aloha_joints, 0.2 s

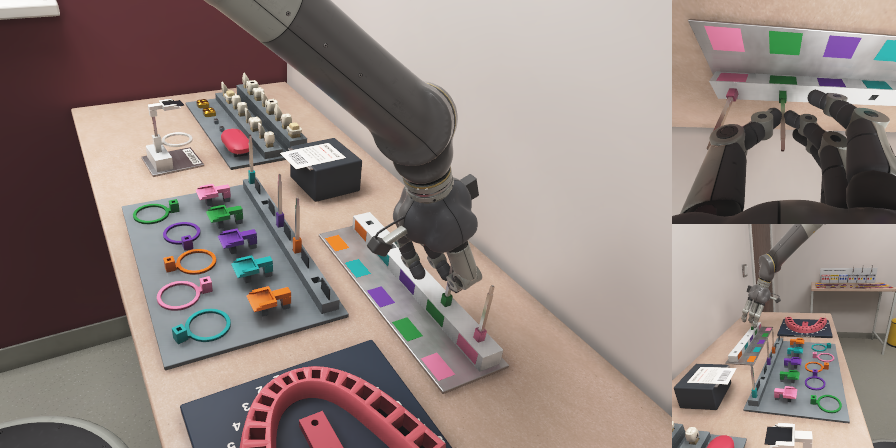R joints 1 67 14 64 -10 37 -130, 832 142 953, 29 23 -93, -56 83 3, 0, tips 0 -14 177, 30 39 179, 0 9 177, -30 25 178. Torso joints 925. Base. Camera 722 -516 1463, -8 83 -56, 99 12 4
[0.016, 1.164, 0.241, 1.121, -0.173, 0.640, -2.273, 0.00, 0.000, -0.014, 0.177, 0.030, 0.039, 0.179, 0.000, 0.009, 0.177, -0.030, 0.025, 0.178, 0.925, 0.000, 0.000, 0.000]

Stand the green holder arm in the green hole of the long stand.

[0.015, 1.165, 0.241, 1.118, -0.173, 0.642, -2.274, 0.00, 0.000, -0.017, 0.173, 0.030, 0.039, 0.178, 0.000, 0.004, 0.171, -0.030, 0.025, 0.178, 0.925, 0.000, 0.000, 0.000]
